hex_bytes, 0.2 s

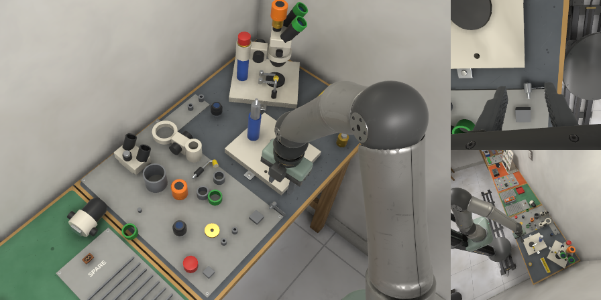R 146 1038 607, 0 100 1, 78 1 -62, 44. Base. Camera 1118, 1 83 56, 100 -1 0

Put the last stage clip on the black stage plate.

7ED7F48257E280A7F29AC800800800
